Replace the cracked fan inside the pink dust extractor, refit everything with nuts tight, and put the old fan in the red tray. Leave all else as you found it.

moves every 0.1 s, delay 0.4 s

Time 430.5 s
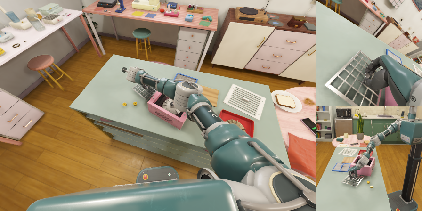C558 R480651391500600500557500582012t515531624i524559626m506557625r490541559l478541553e529585318 E495558

R505469494500497500500l500500499e514485506
R506477492500497500500t500508498r499501499e515492503
R510487488e518498500
R516494484500498500500
R524498477500497500500
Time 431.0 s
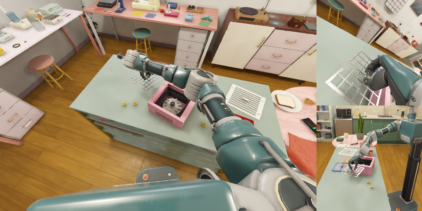C558 R482628389500600500554500584011t516532624i523559625m506557625r490542557l478541551e539575322 E495558

R532499469500497500500
R539499463500497500500
R543498460499497500500e554501484
R544498458499497500500e553498481
R542498459e551499477
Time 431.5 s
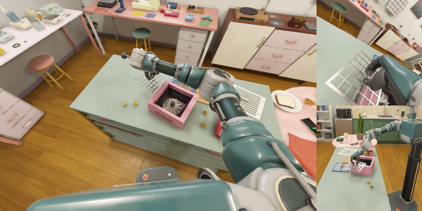C558 R493624379500600500549500587011t515532624i523559625m506557625r489543556l478541551e556576320 E495558

R537500463500498499500e543499477
R531502470500498499500e536498478
R523506477499498499500e528500481
R516509483499499500500e519501485
R509510490e512502490
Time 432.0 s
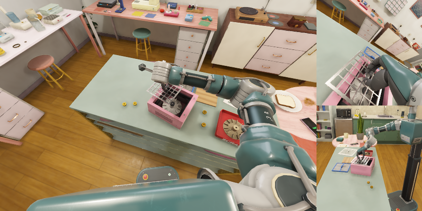C558 R513624360499600500546500589011t515532624i523559625m506557625r489543556l478541551e578577312 E495558

R503509495e505502495
R500506498
R499504499
hold
hold
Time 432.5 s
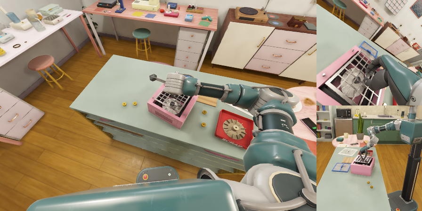C558 R523628351500600500544500590011t515532624i523559625m506557625r489543556l478541551e591577303 E495558

hold
R499504499501499499500
R500509498502497498500
R500515498t499508498i499495499m501497499
R499517499
R499515499
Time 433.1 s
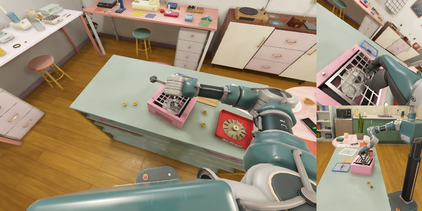C558 R523630351500600500544500590011t515532624i523559625m506557625r489543556l478541551e591578303 E495558

R499510499
R499505499
R499503499
hold
hold
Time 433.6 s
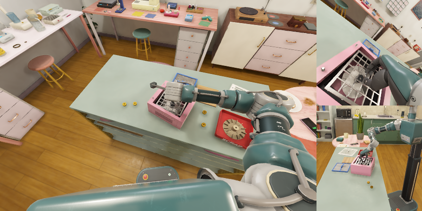C558 R523637351501600501541498591012t514532624i523559625m507557625r489543556l478541551e591581302 E495558

hold
R499499499500503500500
R499499499501505500500
R499499499501506500500t502509498m499496499
R500498499500506500500
R499498499500504500500
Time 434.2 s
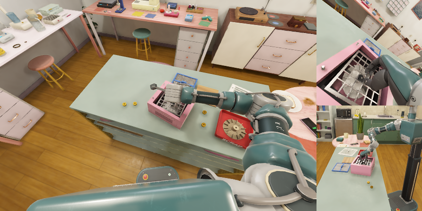C558 R523639351501600501541498591012t514531624i523559625m507557625r489543556l478541551e591582301 E495558

hold
hold
hold
R499499499500497498500
R499499499500495497500
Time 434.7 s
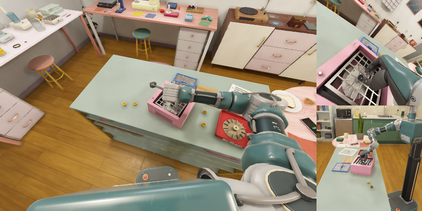C558 R523639351501600502550498587011t515532624i523559625m506557626r489543556l478541551e589583302 E495558

R499499499500496498500
hold
hold
hold
hold
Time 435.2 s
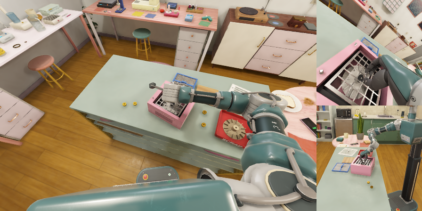C558 R523639351503600502546497589011t515532624i523559625m506557626r489543556l478541551e588583302 E495558

hold
R498500499
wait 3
R499500499501499501500
R499501499
R499502498e502498500
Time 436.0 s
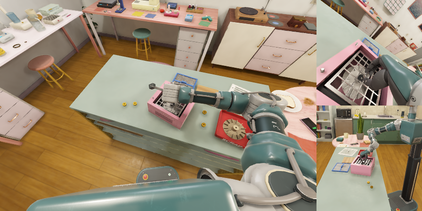C558 R523639351504600502545497589011t515532624i523559625m506557626r489543556l478541551e588583302 E495558

R499503499e501498501
R499502499
R499501499
hold
R499500499
hold
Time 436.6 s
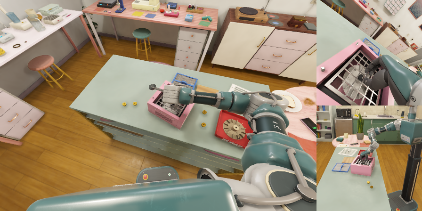C558 R523640351503600503544496590011t515532624i523559625m506557626r489543556l478541551e589582302 E495558

hold
R499497499
R499494498
R500494499
R500496499
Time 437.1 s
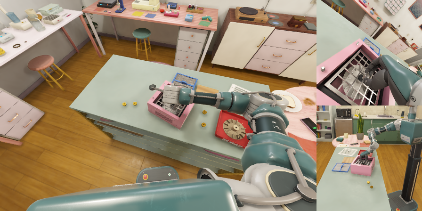C558 R523641351503600503544496590011t515532624i523559625m506557626r489543556l478541551e589583302 E495558

hold
R499498499t500508498m500495498
hold
hold
R499500499500500499500
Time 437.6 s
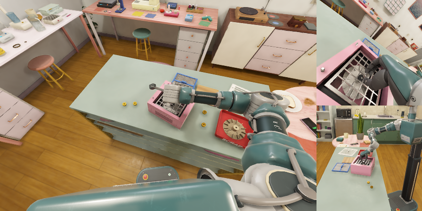C558 R523639351503600503544497590011t515532624i523559625m506557626r489543556l478541551e589582302 E495558

R499502499
R499503499
R499503499
R499502499
R499502498
